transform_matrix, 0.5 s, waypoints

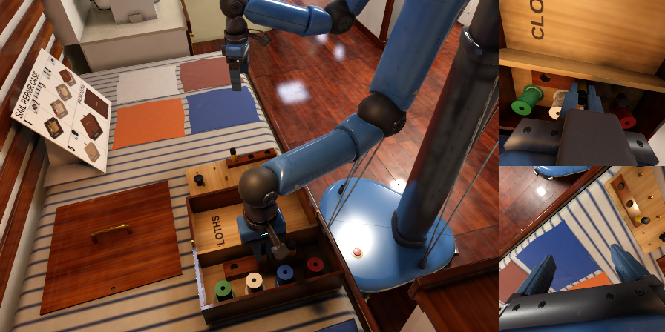R 532 3 937, 0 0 -100, 0 100 0, 94. L 373 515 796, 0 0 -100, -90 -43 0, 17. Base. Camera 271 922 1484, 19 -69 -70, -98 -21 -7
right matrix: -1.000 0.000 0.000 0.532 0.000 1.000 0.000 0.003 0.000 0.000 -1.000 0.937; gripper: 0.094
left matrix: 0.426 -0.905 0.005 0.373 -0.905 -0.426 -0.002 0.515 0.004 -0.003 -1.000 0.796; gripper: 0.017
base: 0.000 0.000 0.000

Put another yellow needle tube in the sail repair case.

left matrix: 0.426 -0.905 0.005 0.373 -0.905 -0.426 -0.002 0.515 0.004 -0.004 -1.000 0.784; gripper: 0.013
